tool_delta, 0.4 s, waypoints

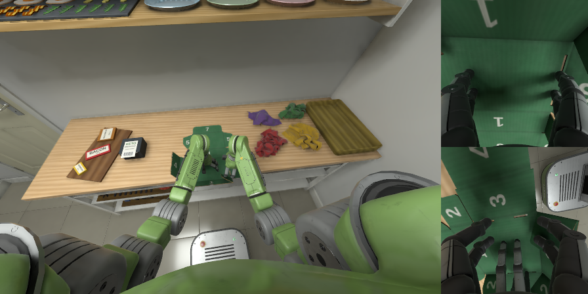R 48 749 373, -11 99 8, -9 7 -99, 74, tips 18 -45 146, 18 45 147, -18 42 146, -18 -45 146. L -92 783 385, 0 100 0, -99 0 -12, 126, tips 19 75 147, 18 -75 146, -18 -75 146, -18 75 146. Base. Camera 1658, 0 82 57, 100 0 0

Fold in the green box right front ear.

R495512503500499495501t500499500i500500500m500504500r500499500 L502501512500500500492t498493503i500502501m500501501r500495502 B500500500
